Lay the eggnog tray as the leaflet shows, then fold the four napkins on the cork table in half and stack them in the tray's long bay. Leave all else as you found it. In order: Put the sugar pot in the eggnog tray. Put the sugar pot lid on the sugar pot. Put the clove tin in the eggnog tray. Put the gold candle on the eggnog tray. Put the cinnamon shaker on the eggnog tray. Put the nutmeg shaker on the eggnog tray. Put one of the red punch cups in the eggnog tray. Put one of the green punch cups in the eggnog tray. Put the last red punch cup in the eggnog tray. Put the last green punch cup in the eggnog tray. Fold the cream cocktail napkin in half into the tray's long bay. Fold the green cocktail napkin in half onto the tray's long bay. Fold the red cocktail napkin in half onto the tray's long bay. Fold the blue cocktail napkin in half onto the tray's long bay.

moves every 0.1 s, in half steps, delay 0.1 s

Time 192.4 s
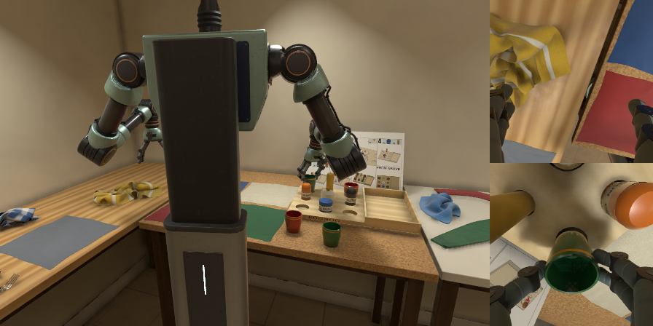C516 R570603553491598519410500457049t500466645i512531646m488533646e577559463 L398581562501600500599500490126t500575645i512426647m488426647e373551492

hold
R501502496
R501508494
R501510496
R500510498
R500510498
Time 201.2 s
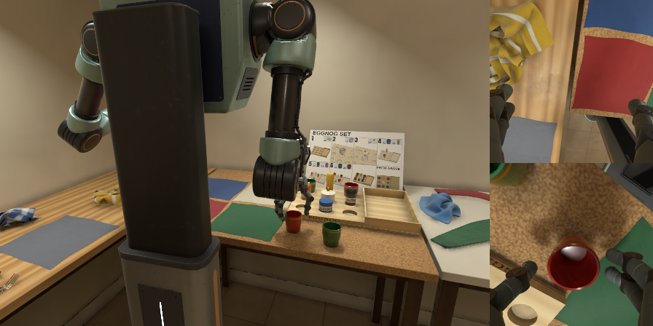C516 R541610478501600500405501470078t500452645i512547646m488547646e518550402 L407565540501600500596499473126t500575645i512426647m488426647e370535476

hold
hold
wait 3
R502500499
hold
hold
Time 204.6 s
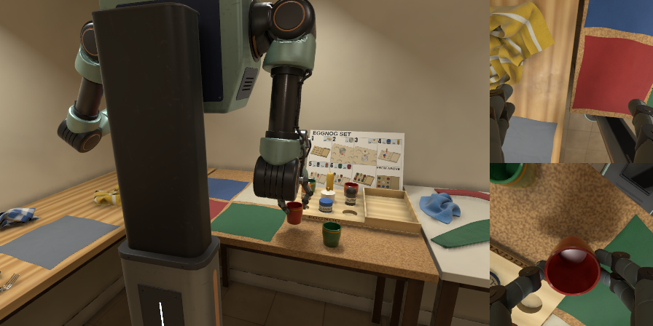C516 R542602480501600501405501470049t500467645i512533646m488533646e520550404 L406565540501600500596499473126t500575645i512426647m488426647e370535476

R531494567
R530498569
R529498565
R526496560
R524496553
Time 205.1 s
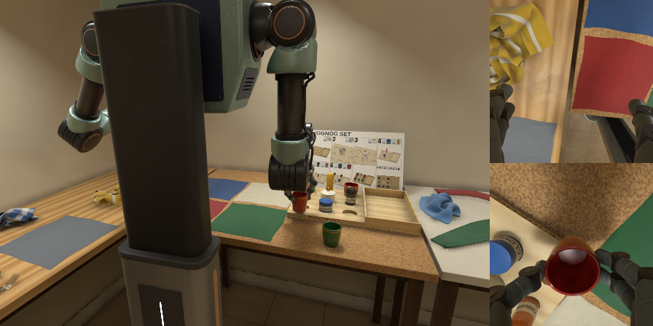C516 R550601498501600500405501470049t500467645i512533646m488533646e529552421 L407565540501600500596499473126t500575645i512426647m488426647e370535476

R521498547
R519500540
R514504528
R510508519
R506510510
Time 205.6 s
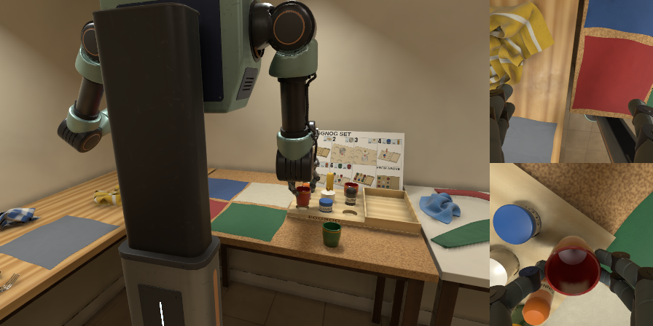C516 R555601510501600500405501470049t500467645i512533646m488533646e534551434 L407565540501600500596499473126t500575645i512426647m488426647e369535476

R501510502
R500506498
hold
hold
hold
R499504498
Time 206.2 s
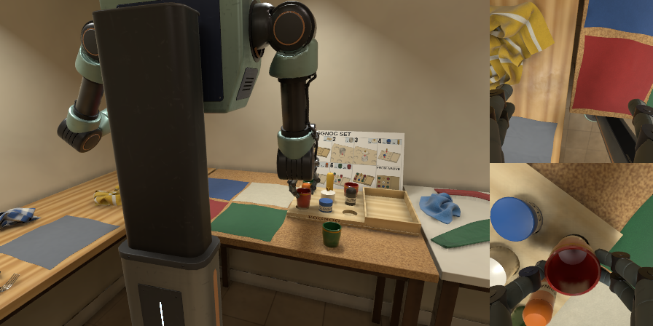C516 R556603512501600500405501470049t500467645i512533646m488533646e534551435 L406565540501600500596499473126t500575645i512426647m488426647e369535476

R496510499
R496514499
R499512498
R501512496
R501510496
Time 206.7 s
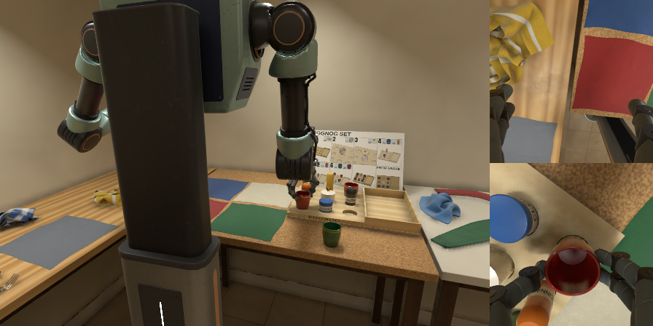C516 R555607512501600500405501470049t500467645i512533646m488533646e534551435 L406565540501600500596499473126t500575645i512426647m488426647e369535476

R500506498
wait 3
Rt500504499i500496499m500496499
Rt500499500i500499500m500499500
Rt500498500i500502500m500502500
Rt500498500i500503500m500503500
Rt500497500i500505500m500505500
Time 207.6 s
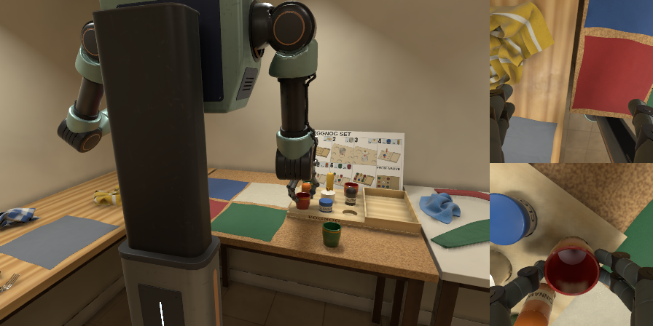C516 R555608512501600500405501470051t500465645i512533646m488533646e534551435 L407565540501600500596499473126t500575645i512426647m488426647e369535476

Rt500492500i500508500m500508500
Rt500492500
hold
hold
hold
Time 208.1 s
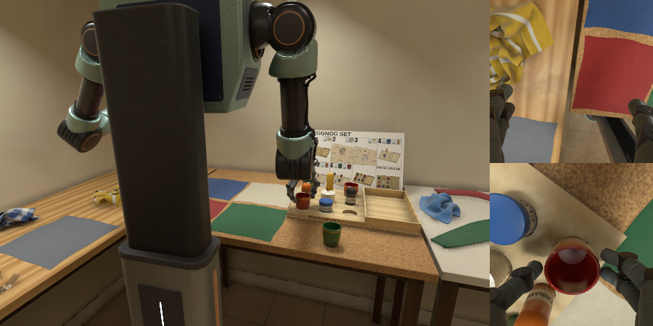C516 R555608512501600500405501470068t500457645i512542646m488542646e534551435 L406565540501600500596499473126t500575645i512426647m488426647e369535476

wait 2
R500494498
R500486498
R500478498
R501470496
R502466499
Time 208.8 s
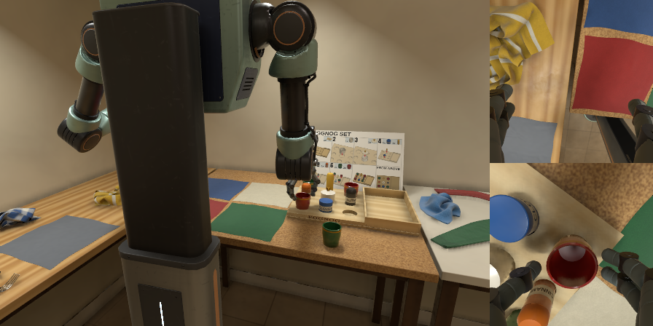C516 R555605512501600500405501470068t500457645i512542646m488542646e534551435 L407565540501600500596499473126t500575645i512426647m488426647e369535476

R500468498
R500476498
R500488498
hold
hold
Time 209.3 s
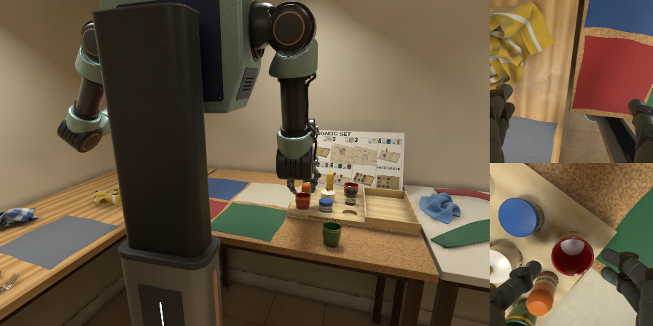C516 R555599512501600500405501470068t500457645i512542646m488542646e534551435 L407565540501600500596499473126t500575645i512426647m488426647e369535476

R503498488t500496500i500504500m500504500
R504498476t500495500i500505500m500505500
R505498462500502500500
R506496450
R509496438500502500500
R510496428500504500500
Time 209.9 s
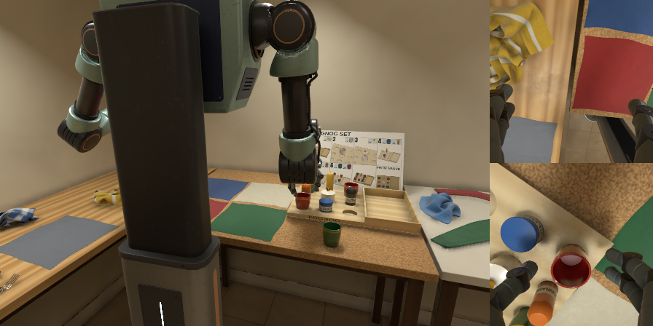C516 R556599505501600500404501471077t500452645i512547646m488546646e536552428 L407565540501600500596499473126t500575645i512426647m488426647e369535476

R514498419500504500500
R517498416500504500500
R521500417500506500500
R523502417500506502500
R523502417500506502500
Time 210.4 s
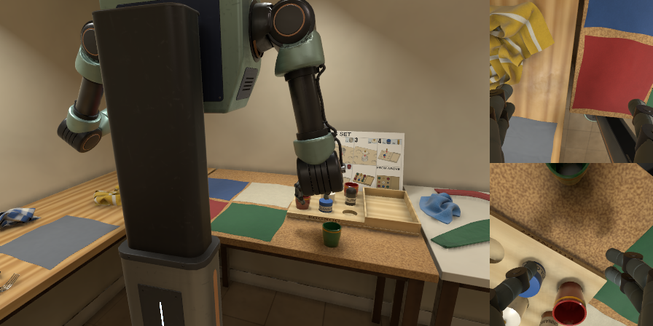C516 R560598484501600501403501475078t500452645i512547646m488547646e545549406 L406565540501600500596499473126t500575645i512426647m488426647e369535476

R522502419500506500500
R522502421500506500500
R518504426500504500500
R516510436500504500500
R513520450
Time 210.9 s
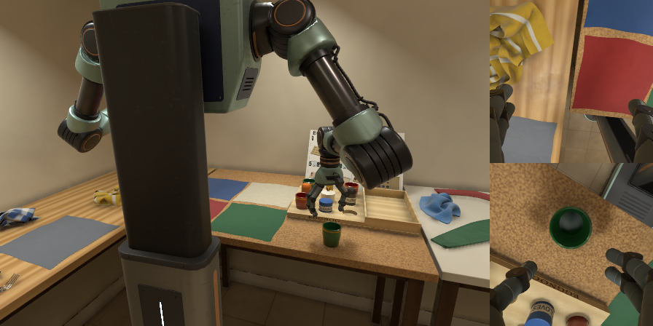C516 R566599462501600500402501480078t500452645i512547646m488547646e566533383 L407565540501600500596499473126t500575645i512426647m488426647e370535476

R507532471500502502500
R501538488
R499536498
R500530498
R500520498
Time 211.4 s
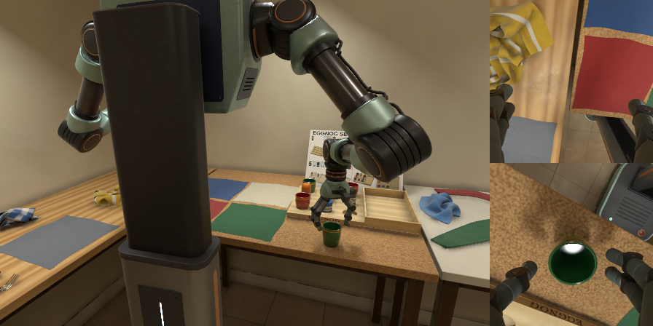C516 R568608455500600500402500482078t500452645i512547646m488547646e566529378 L407565540501600500596500473126t500575645i512426647m488426647e370535476

R499512498
R499506498
R500502498
hold
hold
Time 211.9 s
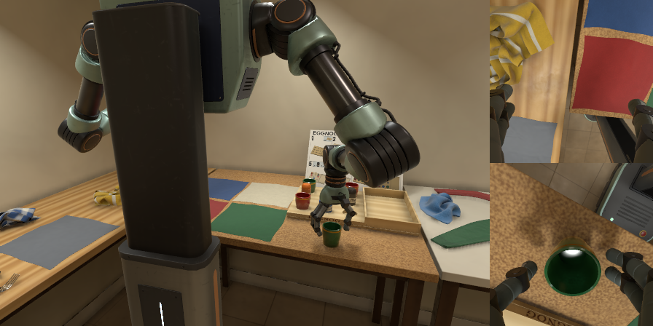C516 R568611455500600500402500481078t500452645i512547646m488547646e563532379 L407565540501600500596500473126t500575645i512426647m488426647e370535476

Rt500505500i500495500m500495500
Rt500506500
Ri500495500m500495500
Rt500505500i500495500m500495500
Rt500505500i500495500m500495500
Ri500495500m500495500
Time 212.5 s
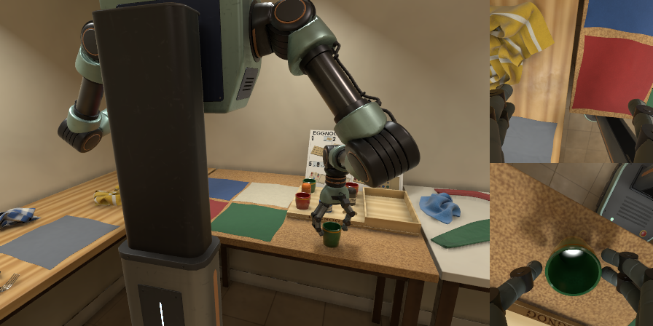C516 R568611455500600500402500481065t500458645i512541646m488541646e563532379 L407565540501600500596500473126t500575645i512426647m488426647e370535476

Rt500505500i500495500m500495500
Rt500505500i500495500m500495500
Rt500505500i500495500m500495500
Rt500505500i500495500m500495500
Rt500505500i500495500m500495500
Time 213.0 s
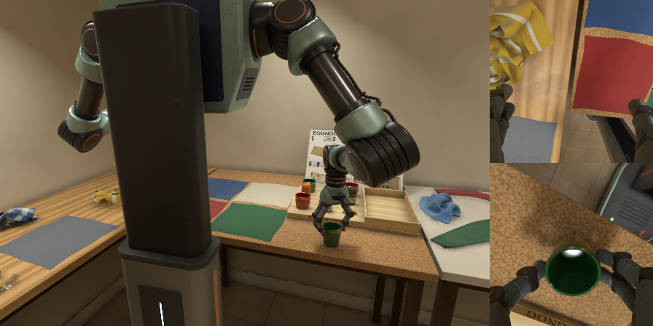C516 R568611455500600500402500481052t500465645i512535646m488534646e563532379 L407565540501600500596500473126t500575645i512426647m488426647e370535476

Rt500501500i500499500m500499500
Rt500504499i500497499m500497499
Rt500507498i500495499m500495499
Rt500509498i500493499m500493499
hold
Rt500509498i500493499m500493499
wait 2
R498488500
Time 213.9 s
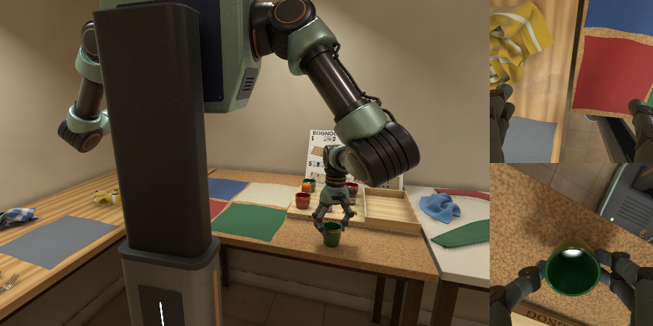C516 R568611455500600500402500481049t500467645i512533646m488533646e563532379 L407565540501600500596500473126t500575645i512426647m488426647e370535476

R498478500
R500466498
R504458501
R514458518
R524466535
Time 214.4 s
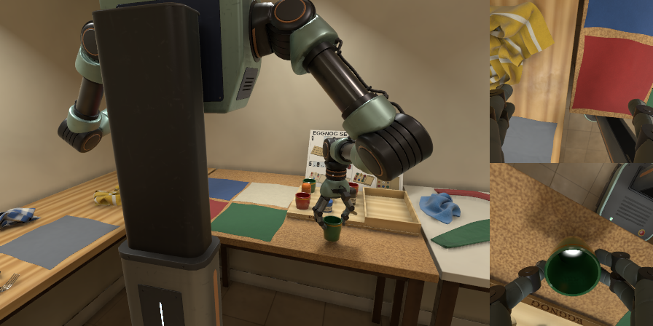C516 R568605456500600500402501481049t500467645i512533646m488533646e569527378 L407565540501600500596500473126t500575645i512426647m488426647e370535476

R533480550
R539492557
R541498558
R543498560
R541498558500500498500
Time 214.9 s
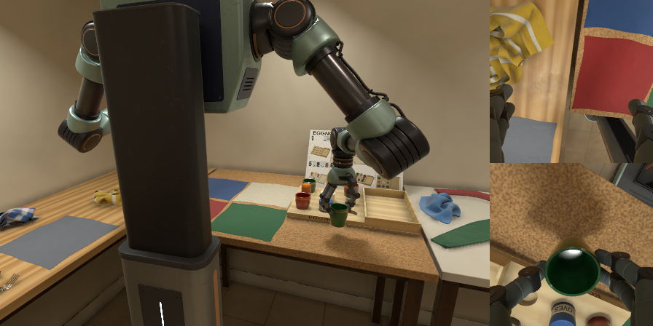C516 R577601469500600500402500482049t500467645i512533646m488533646e573532390 L407565540501600500596500473126t500575645i512426647m488426647e370535476

R541498558
R541496558
R538496555
R533498548
R532498545
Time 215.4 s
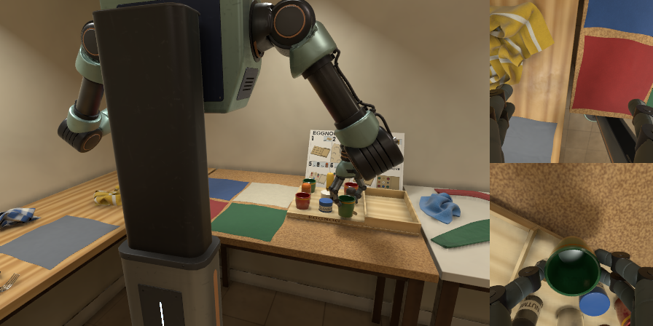C516 R589600485500600500402500482049t500467645i512533646m488533646e571539408 L407565540501600500596500473126t500575645i512426647m488426647e370535476

R528498538
R523498531
R517504523
R512508517
R506510508
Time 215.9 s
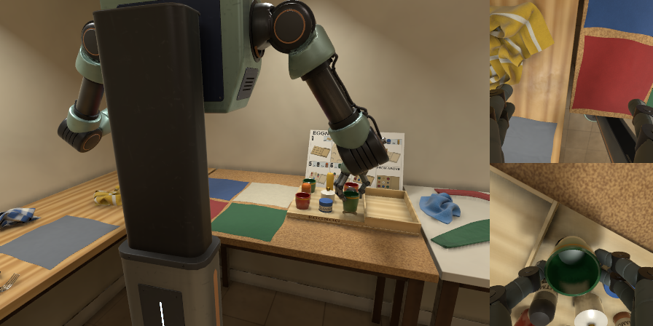C516 R596601495501600500402501481049t500467645i512533646m488533646e571540420 L407565540501600500596500473126t500575645i512426647m488426647e369535476

R502510500
hold
hold
hold
hold
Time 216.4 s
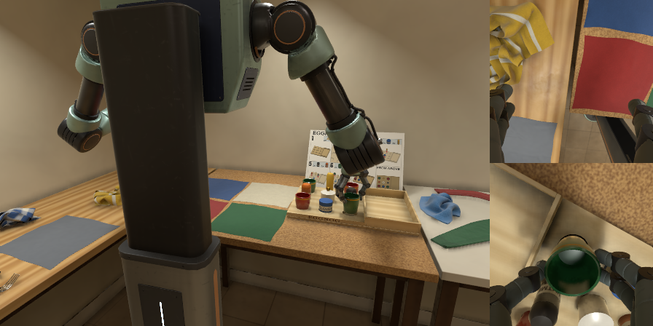C516 R597603497501600500402501481049t500467645i512533646m488533646e570541422 L407565540501600500596500473126t500575645i512426647m488426647e369535476

R498504500
R498510500
R498514500
R500514498
R500512498
R498508500
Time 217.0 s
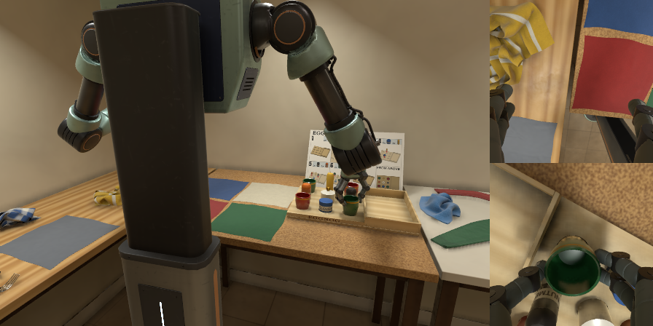C516 R597607497501600500402501482049t500467645i512533646m488533646e568541422 L407565540501600500596500473126t500575645i512426647m488426647e369535476

R499504498
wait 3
Rt500504500i500496500m500496500
Rt500499500i500499500m500499500
Rt500498500i500502500m500502500
Rt500498500i500503500m500503500
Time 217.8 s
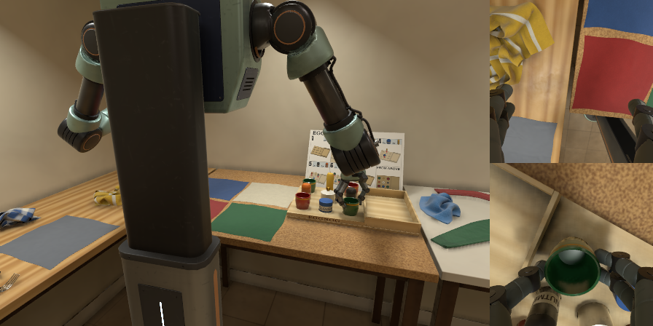C516 R597608497501600500402501481050t500466645i512533647m488533647e568542422 L407565540501600500596500473126t500575645i512426647m488426647e369535476

Rt500497500i500504500m500504500
Rt500492500i500508500m500508500
hold
hold
hold
hold
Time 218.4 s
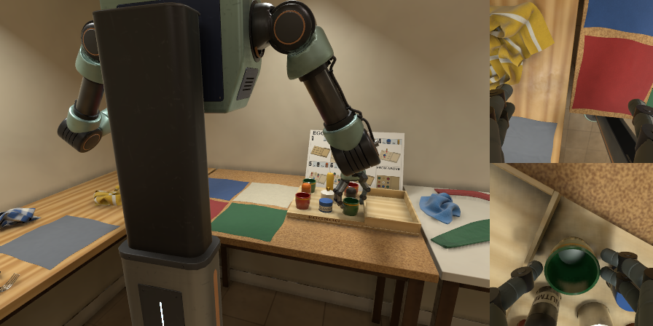C516 R597608497501600500402501481068t500457645i512542647m488542647e568542422 L407565540501600500596500473126t500575645i512426647m488426647e369535476

Rt500499500
hold
R498494500
R498486500
R500478498
R501470496
R500466498
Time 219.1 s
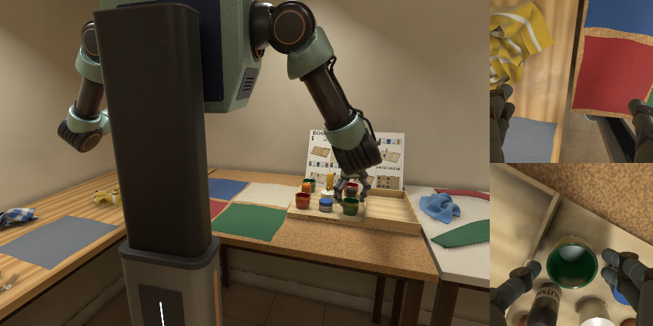C516 R597605497501600500402501482069t500457645i512542647m488542647e569541422 L407565540501600500596500473126t500575645i512426647m488426647e369535476

R499468498
R499476498
R499488498
hold
hold
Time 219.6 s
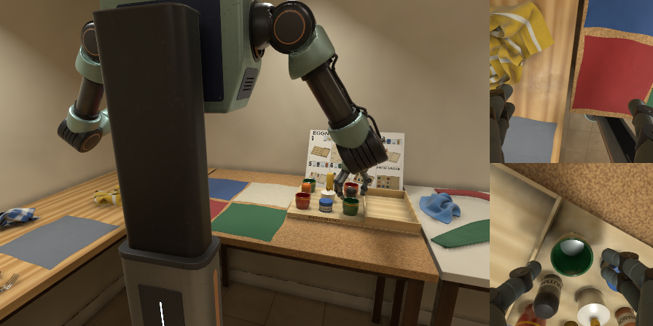C516 R597599497501600500402501481069t500457645i512542647m488542647e571540421 L407565540501600500596500473126t500575645i512426647m488426647e369535476

R495492503500498500500t500509500i500492500m500492500 L502508500500504500500t500492500i500509500m500509500
R492486508500494500500t500503500i500498500m500498500 L507518504500506500500t500488500i500512500m500512500
R486482515500492500500t500506500i500495500m500495500 L513528507500510500500t500489500i500511500m500511500
R481480520500490500500t500505500i500495500m500495500 L518538511500514500500t500491499i500511499m500511499
R473478526500486500500 L525548517500518500500t500493500i500511500m500511500
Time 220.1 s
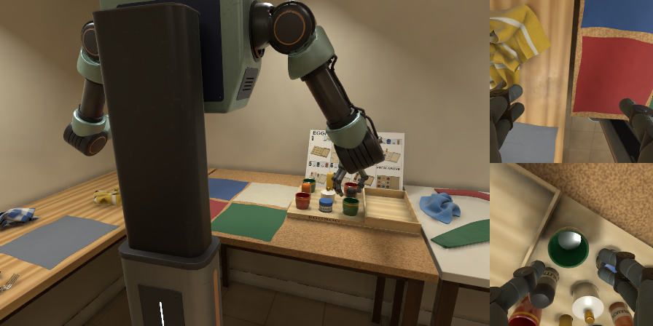C516 R594596499501600500403501477059t500462645i512538647m488538647e570540423 L409569542501600500595499468108t500564646i512438647m488438647e374538475

R467478531500482500500t500504500i500495500m500495500 L532554522502522500500t500494500i500511500m500511500
R462482538500480500500t500503500 L543548527502526500500t500494500i500512500m500512500
R456486545500478500500t500501500 L548540531500528500500t500493500i500512500m500512500
R450490551500476500500 L554530532500530500500t500493500i500512500m500512500
R450494551500476500500 L553520534502532500500t500492500i500512500m500512500
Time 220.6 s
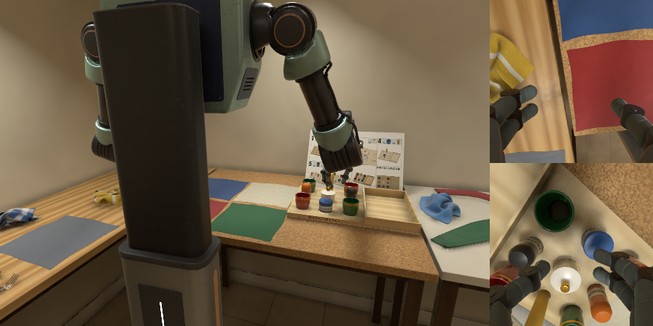C516 R584592510501600500408501460049t500467645i512533647m488533647e562543433 L420583549501600499585499447081t500554646i512455647m488455647e394546476

R450496551500478500500 L553512534502534500500t500491500i500511500m500511500
R450498551500478500500 L554510532502534500500t500491500i500505500m500505500
R450498551500476500500 L554510532502532500500t500491500i500505500m500505500
R450498551502476500500 L554508532500532500500t500491500
R450498551502476500500 L556508533500532500500t500499500
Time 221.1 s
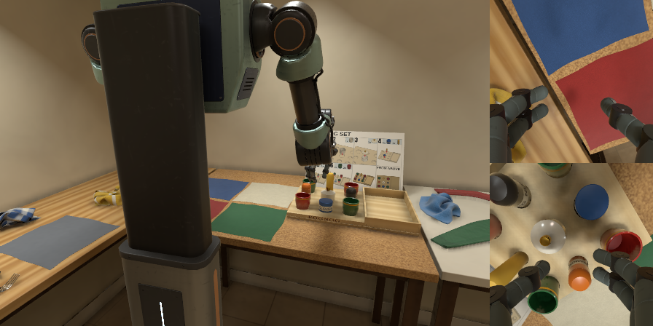C516 R571592525500600500420500441049t500467645i512533647m488532647e549544448 L435587559500600500564500423058t500541646i512466647m488466647e413546483

R450498551500476500500 L555510534502532499500t500492499i500508499m500508499
R449498549500478500500 L554510532502532499500t500495500i500501500m500501500
R445498546500478500500 L554508532500534500500t500492499i500504499m500504499
R446498544502476499500 L554508530500532500500t500498500i500497500m500497500
R444496542502474500500 L557508529502532500500
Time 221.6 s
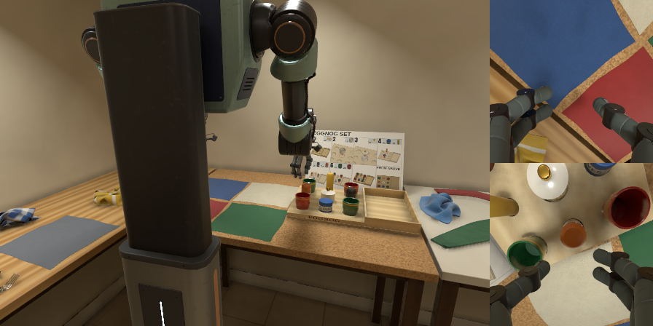C516 R557592539500600500435500424049t500467645i512533647m488532647e538541460 L450590568500600499537499407044t500533645i512471646m488471646e426541491

R446498536500474500500 L558506523502532500500
R446498534500474500500 L562504518500534498500
R450498529500476500500 L560502509500534498500
R454496526502480500500 L558502500500532500500
R460498521502482500500 L553500493502532500500
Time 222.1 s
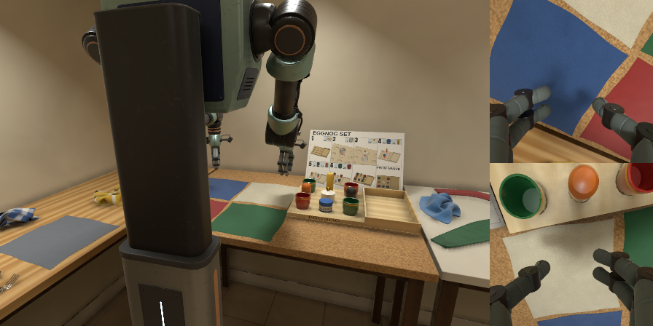C516 R543592549500600500454500411049t500467645i512533647m488532647e529535469 L466592574500600499507499400047t500533645i512469646m488469646e437533498

R465498518500484500500 L550498490502532500500
R467498515500486500500 L546498489500530500500
R472496514500486500500 L542496488500526498500
R477498511502488500500 L536498488500522498500
R481498510502492500500 L529498491500518500500
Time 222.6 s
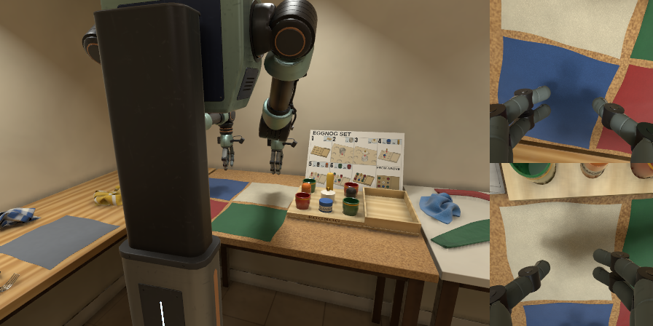C516 R534592554500600500468500405049t500467645i512533647m488532647e524531474 L479592572500600500479500402047t500533645i512469646m488469646e445528499

R486498505500494500500 L520496493500512500500
R489496501 L514498493500508500500
R494498500500498500500 L505498495
hold
hold
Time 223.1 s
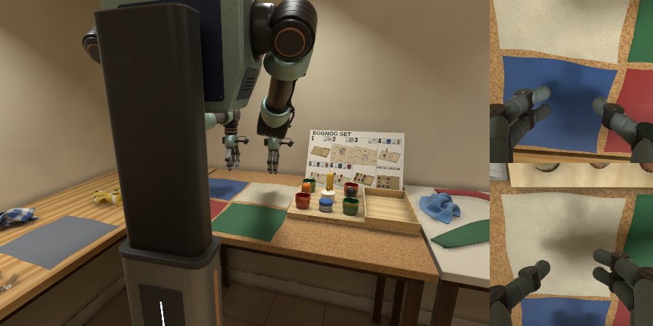C516 R531592556500600500472500404049t500467645i512533647m488532647e523529476 L484592571500600500471500404047t500533645i512469646m488469646e448526499

hold
hold
hold
L497496495
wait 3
B500499499
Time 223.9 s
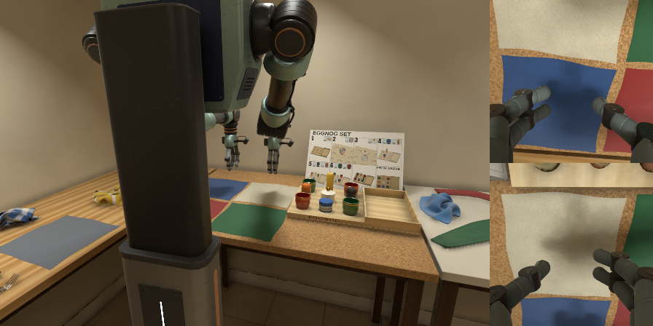C516 R531592556500600501472500404049t500467645i512533647m488532647e523529476 L483592570500600500471500404047t500533645i512469646m488469646e448527499

B504492494
B509480487
B513472482
B512473483
B507485491
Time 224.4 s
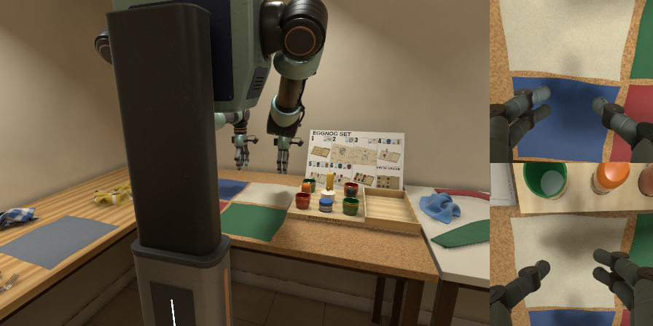C516 R545592554500600500468501405049t500467645i512533647m488532647e532529475 L498592571500600500467500405047t500533645i512469646m488469646e458527500

hold
hold
L474494496
R495496497
hold
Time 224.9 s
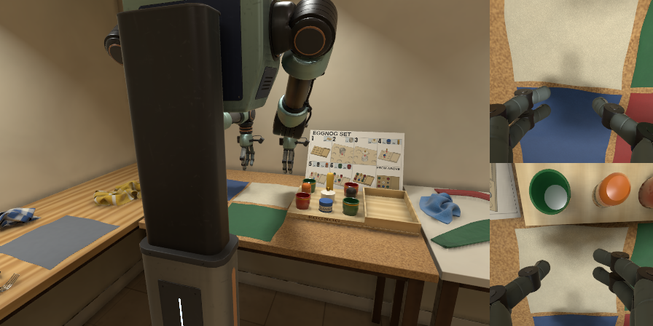C516 R547591554500600501467501406049t500467645i512533647m488532647e536530474 L500591571501600500467500406047t500533645i512469646m488469646e463527501

hold
hold
hold
hold
R495496497
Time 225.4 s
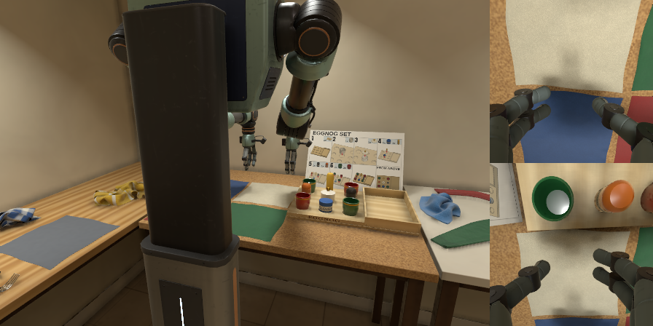C516 R550592554500600501467500406049t500467645i512533647m488532647e537529475 L503592571500600500467500406047t500533645i512469646m488469646e464527501

R500506498e505504505 L499506498e500502506
R504522499e505518505 L502522499e500518506
R502538499e503534505 L502538499e500532506
R500548498e503540503 L500548498e500538506
R499550498e503540503 L497550497e499538506
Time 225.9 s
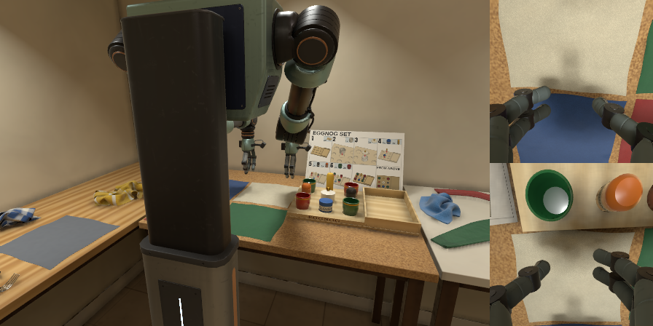C516 R550598554500600500467500406049t500467645i512533647m488532647e537534475 L502598571500600500467500406047t500533645i512469646m488469646e464531501

R497542497e503536505 L497542497e499536506
R499538498e503536505 L499538498e500536506
R499534498e503538505 L499534498e501538504
R501526496e501540502 L499526498e501540502
R499510498e501522502 L500510498e501520502
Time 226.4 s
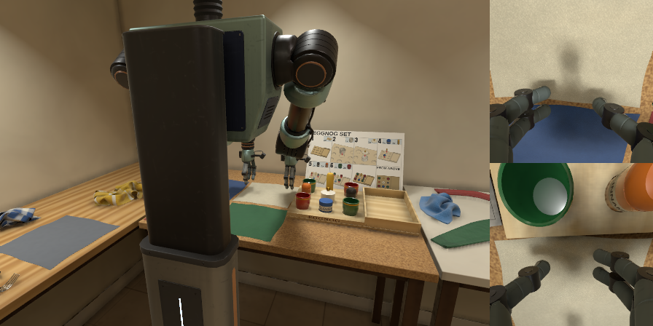C516 R550610554500600500467500406049t500467645i512533647m488532647e537545475 L502610571500600500467500406047t500533645i512469646m488469646e464543501

R499500498
hold
hold
hold
R500508498 L499506498
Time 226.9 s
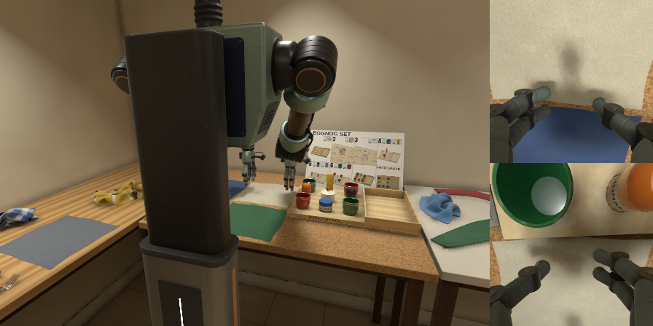C516 R549611554500600501467500406049t500467645i512533647m488532647e537548475 L502611571500600500467500406047t500533645i512469646m488469646e464546501

R499516498 L499514498
R499522498 L499522498
R499524496 L498526500
R499526496 L499528498
R499528496 L499528498
